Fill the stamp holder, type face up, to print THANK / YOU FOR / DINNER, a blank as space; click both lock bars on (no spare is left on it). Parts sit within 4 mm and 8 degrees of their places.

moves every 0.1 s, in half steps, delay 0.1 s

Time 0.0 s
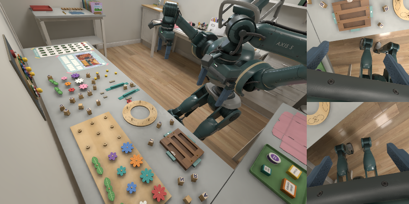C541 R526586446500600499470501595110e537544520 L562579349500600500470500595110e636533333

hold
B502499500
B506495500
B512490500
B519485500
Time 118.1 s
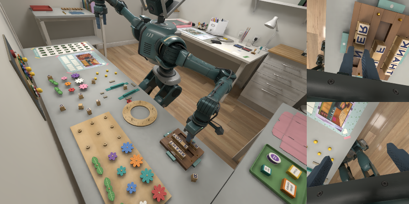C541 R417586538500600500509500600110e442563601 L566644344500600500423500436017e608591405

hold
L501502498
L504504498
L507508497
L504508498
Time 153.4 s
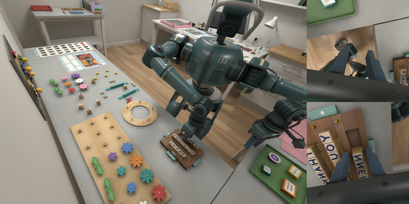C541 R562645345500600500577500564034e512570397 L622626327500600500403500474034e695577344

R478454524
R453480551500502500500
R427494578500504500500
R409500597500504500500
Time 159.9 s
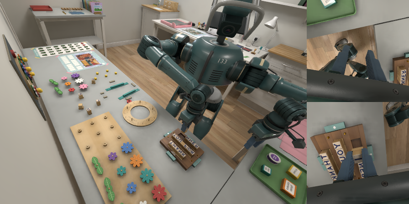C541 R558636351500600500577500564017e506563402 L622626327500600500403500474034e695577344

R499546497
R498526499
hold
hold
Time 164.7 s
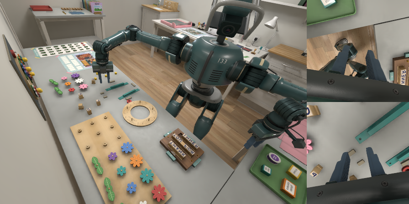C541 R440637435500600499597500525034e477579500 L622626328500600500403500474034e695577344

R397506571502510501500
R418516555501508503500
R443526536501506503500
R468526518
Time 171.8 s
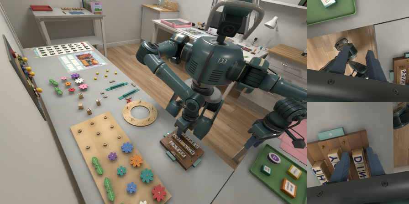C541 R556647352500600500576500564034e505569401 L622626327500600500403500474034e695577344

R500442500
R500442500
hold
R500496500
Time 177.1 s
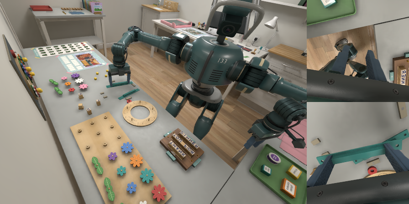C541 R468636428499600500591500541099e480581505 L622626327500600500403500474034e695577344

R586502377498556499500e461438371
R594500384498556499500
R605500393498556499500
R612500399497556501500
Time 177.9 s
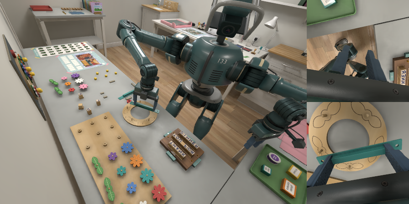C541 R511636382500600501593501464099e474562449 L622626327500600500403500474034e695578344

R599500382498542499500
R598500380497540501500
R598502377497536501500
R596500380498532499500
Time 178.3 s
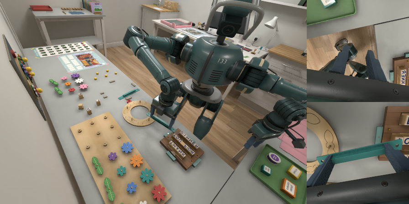C541 R532636358500600501579501439099e488560420 L622626327500600500403500474034e695577344

R588500389498526499500
R574502404497522501500
R554508430497516501500
R532516454498510499500
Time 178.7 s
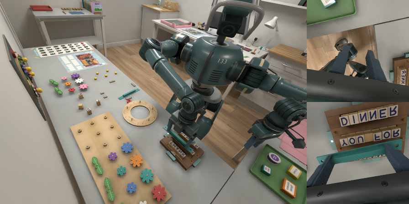C541 R549637337500600500567500425099e508565400 L622626327500600500403500474034e695577344

R511520478
R501520491
R498512499
hold
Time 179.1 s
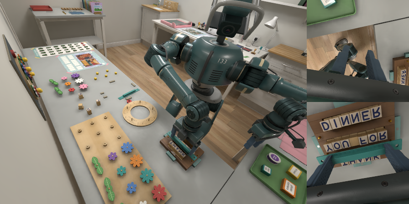C541 R552641333500600500564500424099e514569396 L622626327500600500403500474034e695577344

hold
hold
R501500498
R501504498499500502500
R501508498
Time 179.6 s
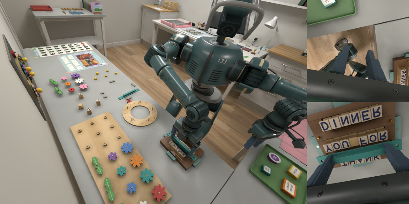C541 R552641333500600500564500424099e514569396 L622626327500600500403500474034e695577344

R500510500
R500512500
R500512500
R500510500
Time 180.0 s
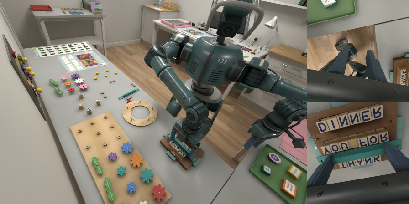C541 R552643333500600499564500424099e515570396 L622626327500600500403500474034e695577344

R500510500
R500510500
R500510500
R500510500
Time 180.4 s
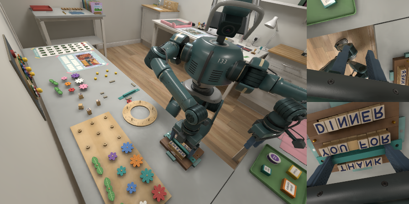C541 R552645333500600499564500424099e515571396 L622626327500600500403500474034e695577344

R500512500
hold
R500500500500500500500
hold
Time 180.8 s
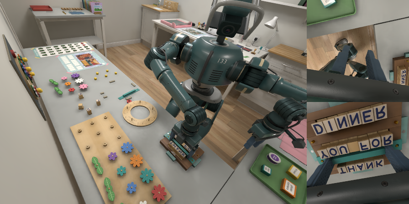C541 R552647333500600500564500424099e515572395 L622626327500600500403500474034e695577344

hold
hold
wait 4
R503498499503500499500
hold
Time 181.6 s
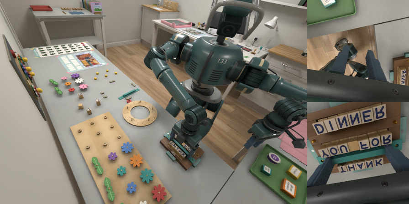C541 R552646333500600499564499424099e514572396 L622626327500600500403500474034e695577344

R503502499
R503506499
R503506499
R503506499
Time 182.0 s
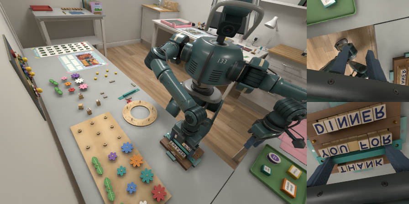C541 R552646333500600500564500423099e515572395 L622625328500600500403500474034e695577344

R503506499
hold
hold
R503510499
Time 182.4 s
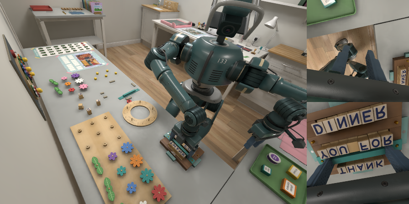C541 R552647333500600500564500423099e515572395 L622625328500600500403500474034e695577344

R503516499
R503520499
R503524499
hold
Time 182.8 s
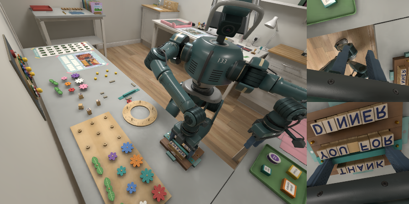C541 R552648333500600499564499423099e515573395 L622625328500600500403500474034e695577344

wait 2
R503516499
R503508499
R503504499
R505500499
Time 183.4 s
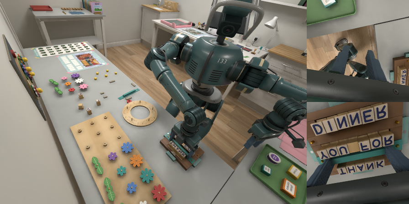C541 R552648333500600500564500423099e515573395 L622626328500600500403500474034e695578344

R504498498
hold
R504498498500500500500
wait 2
R500500500
hold
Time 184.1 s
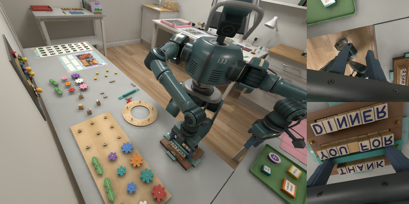C541 R552648333500600500564500423099e515573395 L622625328500600500403500474034e695577344

hold
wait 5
R500500500500500500511
hold
hold
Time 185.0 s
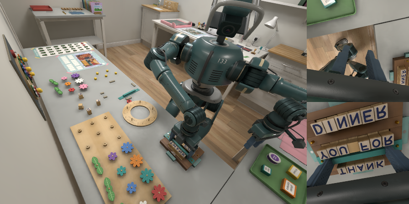C541 R552648333500600499564499423103e514573395 L622626327500600500403500474034e695577344

hold
R500492500
R502462501
R500436504500502500500
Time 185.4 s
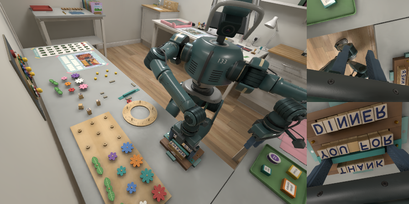C541 R552646333500600500564500423110e514572395 L622626327500600500403500474034e695577344

R488444521500510500500
R468472546502520501500
R440490580502534501500
R420498609500546500500
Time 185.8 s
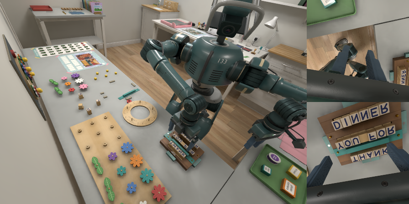C541 R547637340500600500556500417110e509565399 L622626327500600500403500474034e695577344

R411500624500552500500
R409500627502554501500
R408500629502556501500
R409500627503556499500e429478630
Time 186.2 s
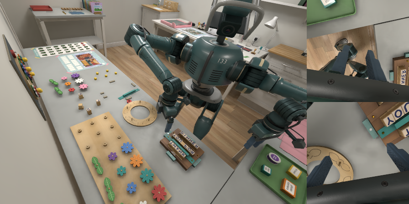C541 R529637365499600499523499403110e489558419 L622626327500600500403500474034e695577344

R408500629503556499500
R408500629502556501500
R408502629502554501500
R408500629502554501500
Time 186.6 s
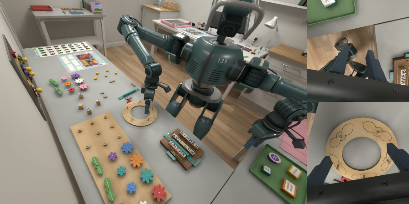C541 R510637391500600499483499402110e476556448 L622626327500600500403500474034e695577344

R408500629502556501500
R411502624502554501500
R420506613503548499500
R431514599503542499500
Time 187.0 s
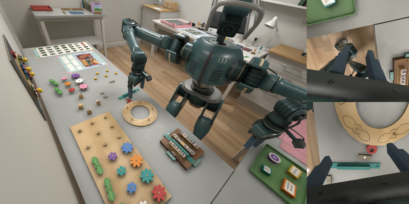C541 R492637417500600499447499415110e473567485 L622626328500600500403500474034e695577344

R450524571502530501500
R466530545503518502500
R482522522503508502500
hold
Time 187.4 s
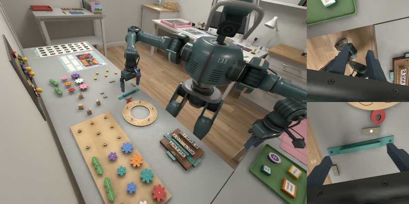C541 R483641430500600500432500427110e480581505 L622626328500600500403500474034e695577344

hold
R498504499
R499530495
R498556492
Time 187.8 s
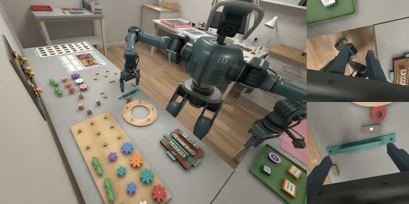C541 R483643430500600500432500427110e480582505 L622626327500600500403500474034e695577344

R499554495
R499536497
R500516500
hold
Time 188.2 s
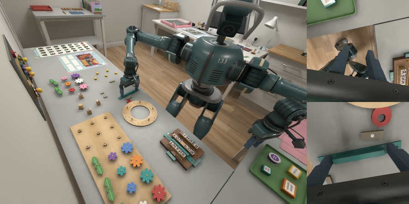C541 R482652429500600501432500427110e479581502 L622626327500600500403500474034e695577344

hold
hold
R500464500
R500432500
R500440500
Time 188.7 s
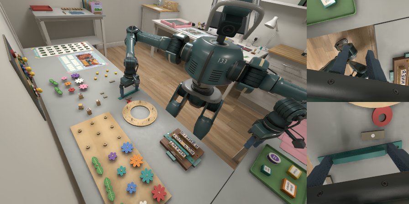C541 R482650429500600501432500427110e479581503 L622626327500600500403500474034e695577344

R500472500
hold
hold
hold
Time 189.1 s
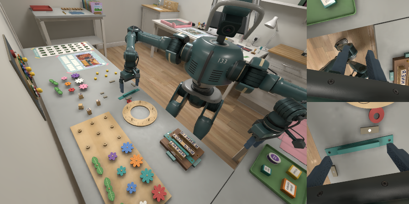C541 R482642429500600500432500427110e480581504 L622626327500600500403500474034e695577344

R500530500
R500556500498502499500
R500556500
R500534500
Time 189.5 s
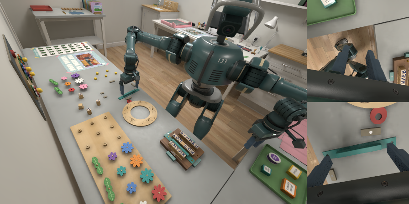C541 R482648429500600500431500427110e479581503 L622626327500600500403500474034e695577344

R500516500
hold
hold
hold
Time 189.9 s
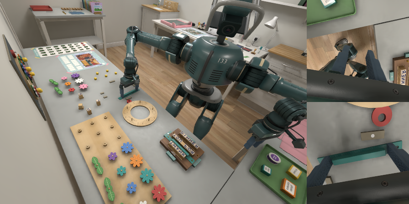C541 R482652429500600500431500428110e479581503 L622626327500600500403500474034e695577344

R500500500500500500482
hold
hold
hold
hold
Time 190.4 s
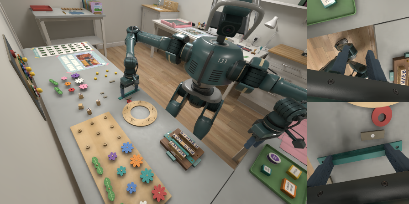C541 R482652429500600500431500428099e479581503 L622626327500600500403500474034e695577344

R500500500500500500491
R501478498
R501440498
R500422488500494500500
R501430468500486500500e483482471
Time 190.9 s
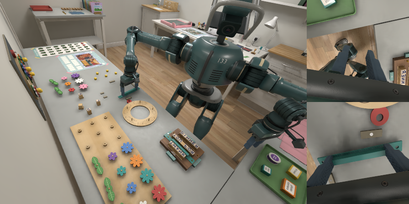C541 R482647429500600500431500428099e480581504 L622626327500600500403500474034e695577344

R507454434502474501500e466466428
R515480397503458499500
R533494375500448500500
R552500375498444499500
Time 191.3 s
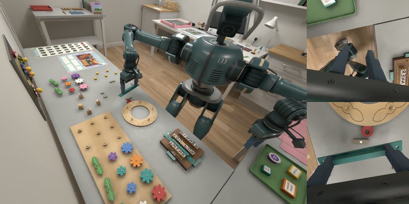C541 R484636416500600501445501416099e474575490 L622625328500600500403500474034e695577344

R577500388498442499500
R598502403498442499500e501470370
R614500419497442501500
R622500433498442499500
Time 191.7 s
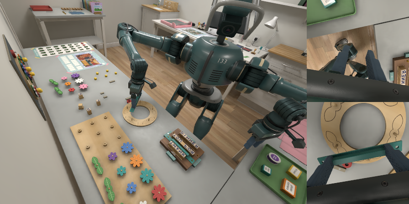C541 R499637393500600501484501401099e471568461 L622626327500600500403500474034e695577344

R624500434498444499500
R621500428498446499500
R613500417500450500500e560494373
R605500404500456500500e572500377
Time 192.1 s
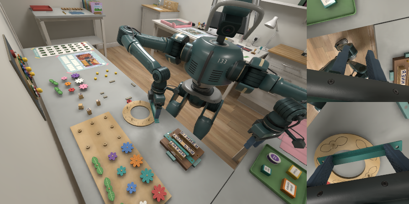C541 R524636378500600500524500403099e478565434 L622625327500600500403500474034e695577344

R598500396498460499500e584504385
R596500392498464499500
R590500398498470499500
R580500406498476499500
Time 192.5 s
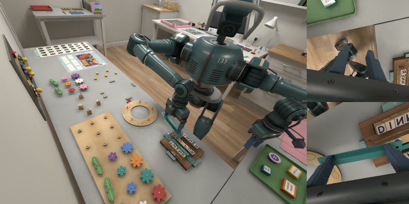C541 R546636357500600501552501414099e495566410 L622626327500600500403500474034e695577344

R562504425498482499500
R540514449498488499500
R519520472497494501500
R504522489
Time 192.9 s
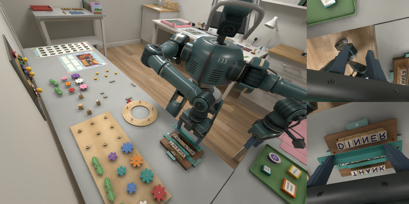C541 R560638342501600501564500423099e511570397 L622626327500600500403500474034e695577344

R499516497
R497508498500500500500
hold
hold
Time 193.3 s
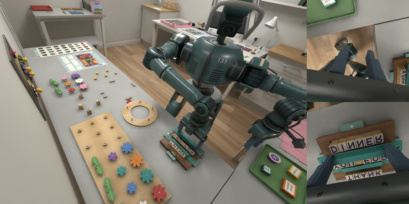C541 R561641340500600500564500424099e512572396 L622626327500600500403500474034e695577344

hold
R499500502
R499504502
R500508500
R500510500
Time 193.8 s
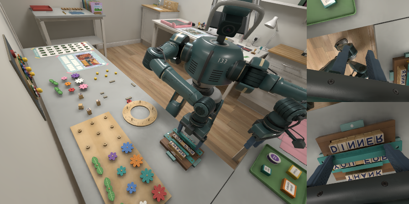C541 R561642340500600500564500424099e512573396 L622626327500600500403500474034e695577344

R500510500
R500510500
R500510500
R500510500
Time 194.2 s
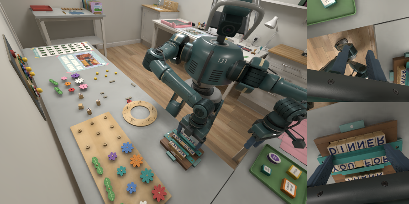C541 R561644340500600500564500424099e512574396 L622626328500600500403500474034e695577344

R500514500
R500500500
hold
hold
hold
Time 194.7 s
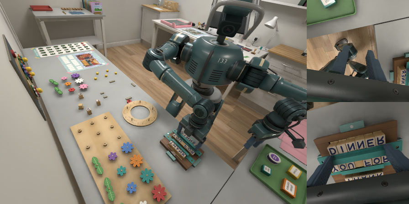C541 R561644340500600500564500423099e512574396 L622626327500600500403500474034e695577344

hold
hold
hold
R500498500501500503500
hold
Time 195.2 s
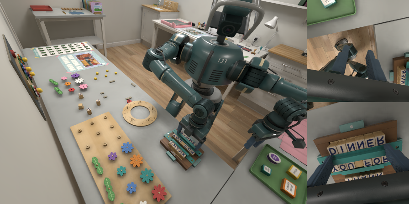C541 R561644340500600500564500423099e512574396 L622626327500600500403500474034e695577344

R500500500
R500504500
R500506500
R500510500
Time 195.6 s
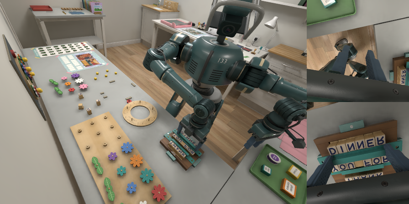C541 R561643340499600500564500423099e513574396 L622625328500600500403500474034e695577344

R500512500502500501500
R500500500500500500500
R500500500502500501500
hold
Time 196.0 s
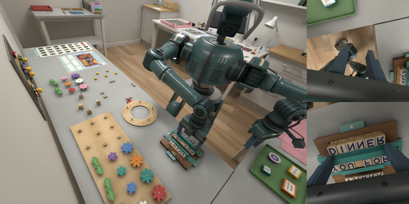C541 R561643340500600499564500423099e513574396 L622626327500600500403500474034e695577344

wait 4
R500500500
R500498500
R500500500
R500502500
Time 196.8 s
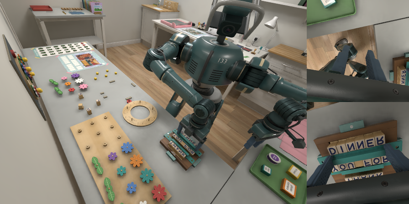C541 R561643340499600500564501423099e513574396 L622626327500600500403500474034e695577344

R500506500
R500508500
R499512502502500501500
R499516502
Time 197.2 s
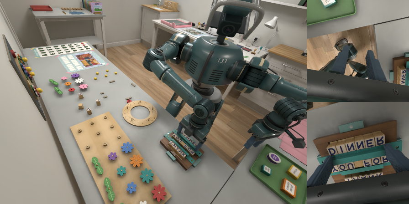C541 R561644340500600500564500423099e513574396 L622625328500600500403500474034e695577344

R500500500502500501500
hold
hold
hold
hold
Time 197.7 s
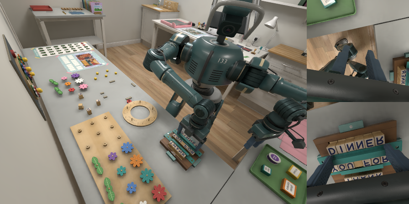C541 R561643340500600500564500423099e513574396 L622626327500600500403500474034e695577344

hold
hold
R499498502
R499498502502498501500
R499502502
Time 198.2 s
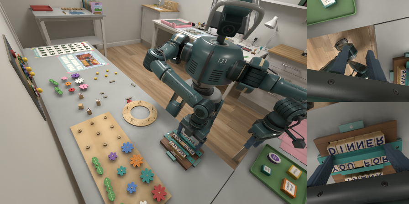C541 R561643340500600500564500423099e513574396 L622626327500600500403500474034e695577344

R500504500
R502508501
R502510501
R499514502
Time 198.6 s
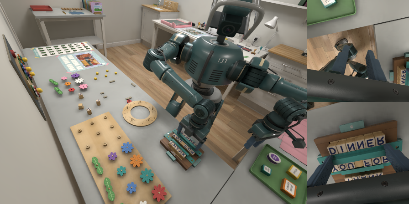C541 R561643340500600500565500424099e513574396 L622625328500600500403500474034e695577344

R500500500502500501500
hold
hold
hold
